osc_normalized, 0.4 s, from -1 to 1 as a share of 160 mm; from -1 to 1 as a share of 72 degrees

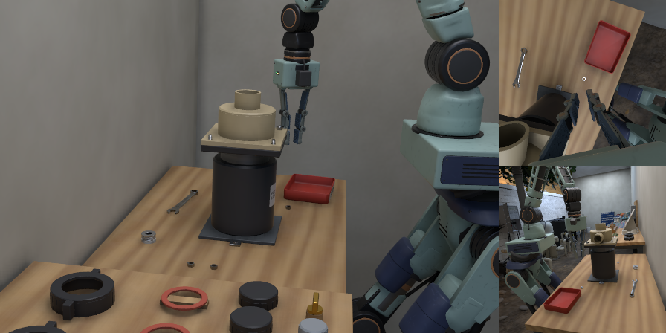R 343 -194 193, 0 0 -100, -94 -35 0, 20. Camera 507 1360 571, -4 -96 -28, -100 3 4

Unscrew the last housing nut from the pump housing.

[0.032, 0.061, 0.318, 0.003, 0.001, -0.221, 0.70]
